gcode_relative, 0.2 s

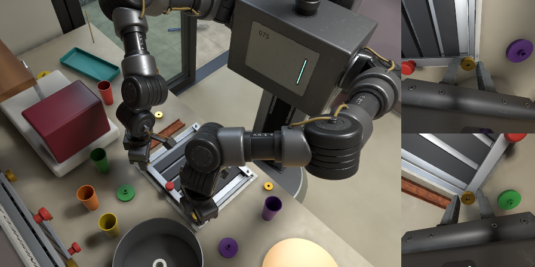R 566 -141 44, 0 0 -100, 80 60 0, 34. L 593 82 45, 4 1 -100, 37 93 2, 34. Base. Camera 855 281 886, -46 -35 -82, -64 77 3

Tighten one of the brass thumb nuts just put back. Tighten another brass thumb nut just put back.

T1 G91 G1 X0.2 Y-0.5 Z-0.7 A0.0 B-0.1 C-19.9 S12.0
T2 G91 G1 X-0.5 Y0.2 Z-0.8 A0.5 B0.4 C-20.0 S12.0
